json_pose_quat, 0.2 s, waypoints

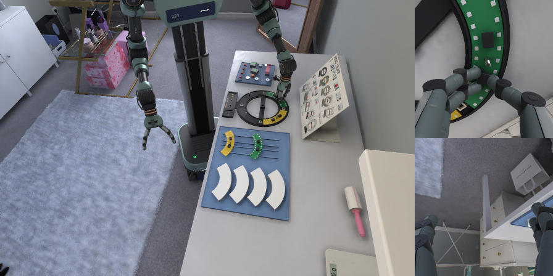R 471 -290 137, 55 0 -83, 0 100 0, 126, tips 0 -75 146, 12 74 147, -12 74 147. L 253 464 28, -1 0 -100, -38 93 1, 7, tips 0 13 145, 12 -12 146, -12 -11 146. Base. Camera 1315 -168 1121, -63 9 -77, 24 97 -8
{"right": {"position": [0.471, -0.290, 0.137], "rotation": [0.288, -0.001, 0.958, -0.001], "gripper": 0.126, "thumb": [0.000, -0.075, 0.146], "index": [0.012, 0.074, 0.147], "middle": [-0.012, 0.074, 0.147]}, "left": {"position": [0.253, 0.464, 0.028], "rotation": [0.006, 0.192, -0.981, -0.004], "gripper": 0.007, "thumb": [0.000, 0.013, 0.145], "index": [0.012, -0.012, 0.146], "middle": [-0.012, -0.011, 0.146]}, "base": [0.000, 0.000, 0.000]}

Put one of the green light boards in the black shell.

{"left": {"position": [0.253, 0.464, 0.026], "gripper": 0.000, "thumb": [0.000, 0.008, 0.143], "index": [0.012, -0.005, 0.143], "middle": [-0.012, -0.009, 0.146]}}
